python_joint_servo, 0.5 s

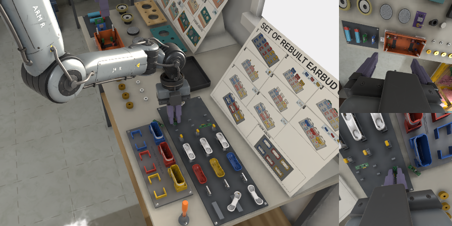R joints -3 5 -32 76 33 -77 100, 338 -183 781, -3 -23 -97, -98 17 -1, 12. L joints -33 -1 2 126 11 -93 -13, 240 270 945, 0 0 -100, 0 -100 0, 94. Torso joints 626. Base. Camera 87 -785 1552, 24 61 -75, 93 -36 0
right.servo_j([-0.054, 0.094, -0.553, 1.324, 0.577, -1.337, 1.747])
right.gripper.move(0.012)
left.servo_j([-0.582, -0.011, 0.033, 2.200, 0.189, -1.619, -0.222])
left.gripper.move(0.094)
torso.move(0.626)
base.move(0.000, 0.000, 0.000)

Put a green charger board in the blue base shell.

right.servo_j([-0.133, 0.149, -0.535, 1.514, 0.585, -1.419, 1.689])
right.gripper.move(0.008)
left.servo_j([-0.584, -0.011, 0.033, 2.201, 0.189, -1.618, -0.222])
